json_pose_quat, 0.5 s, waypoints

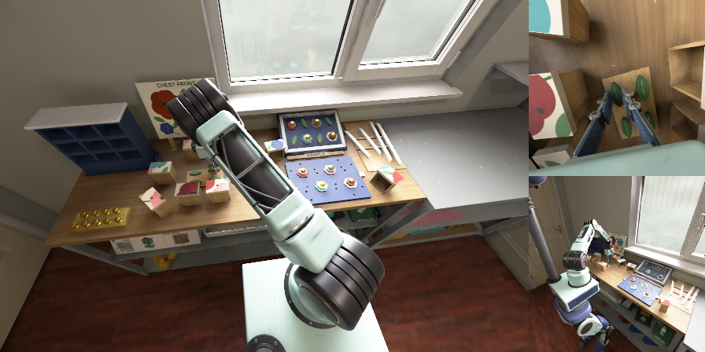R 576 284 37, 1 -1 -100, -100 -5 -1, 22. Base. Head -8 54. Camera -8 125 740, 58 -8 -81, -14 -99 0
{"arm": {"position": [0.576, 0.284, 0.037], "rotation": [0.000, -0.726, 0.688, -0.004], "gripper": 0.022}, "base": [0.000, 0.000, 0.000], "head": [-0.136, 0.943]}

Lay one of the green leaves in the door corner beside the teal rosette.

{"arm": {"position": [0.556, 0.234, 0.088], "rotation": [0.000, -0.769, 0.639, -0.002], "gripper": 0.013}}
